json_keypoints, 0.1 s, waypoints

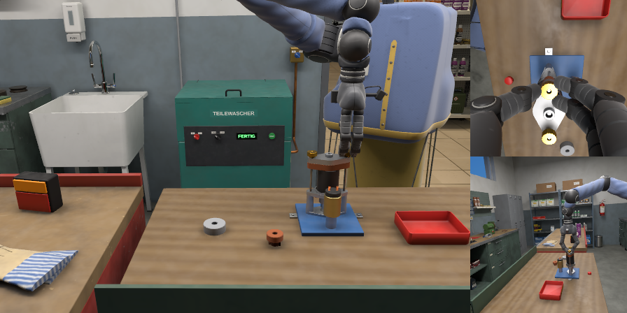R 641 84 207, 0 0 -100, 88 47 0, 16, tips 0 -22 177, 15 17 178, -15 16 177. Base. Camera 1693 437 578, -78 -53 -34, -56 83 -2
{"arm": {"points": [640.8, 84.1, 326.5, 625.0, 75.7, 206.5, 656.5, 92.6, 206.5], "thumb": [0.0, -21.9, 176.6], "index": [15.2, 16.5, 177.9], "middle": [-15.2, 16.0, 177.2]}, "base": [0.0, 0.0, 0.000]}

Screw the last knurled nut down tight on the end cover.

{"arm": {"points": [640.7, 84.8, 331.3, 627.0, 71.2, 211.2, 655.5, 98.9, 211.4], "thumb": [0.0, -23.7, 176.5], "index": [15.2, 20.0, 177.8], "middle": [-15.2, 19.5, 177.1]}, "base": [0.5, -0.3, 0.000]}
